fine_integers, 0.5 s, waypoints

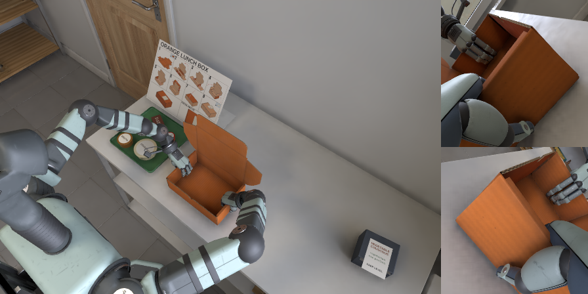R 522 -152 19, 0 -2 -100, -5 100 -2, 3, tips 14 33 104, 18 48 105, 3 48 104, -11 48 102. L 520 98 23, -1 -11 -99, 1 99 -12, 5, tips 13 -29 104, 17 -47 106, 3 -48 104, -10 -48 102. Base. Camera 111 -450 1166, 44 37 -82, 64 -77 0
52165,-15187,1920,-770,31378,-356,297,1368,3250,10369,1835,4781,10490,256,4834,10407,-1067,4757,10170,52036,9798,2291,-232,-31239,1803,524,1305,-2924,10429,1726,-4663,10569,326,-4753,10449,-1047,-4756,10181,0,0,0

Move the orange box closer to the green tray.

52175,-15129,1531,-735,31362,-372,0,1668,6850,7970,1535,2080,8890,355,4226,10204,-967,4054,9868,52012,9792,1872,-243,-31257,1892,0,1409,-3697,10186,1704,-4040,10314,339,-4553,10356,-1050,-4479,10162,0,-8,2
